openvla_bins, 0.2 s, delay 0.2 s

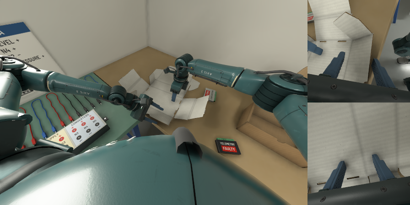R 129 -40 602, -1 62 78, 48 -69 55, 59. L 19 62 499, 76 43 49, -43 89 -12, 61. Base. Head 14 52. Camera 461, 0 -62 -78

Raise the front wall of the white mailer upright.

128 128 128 128 128 128 138 131 123 129 128 128 128 138 128 128 128 128 128
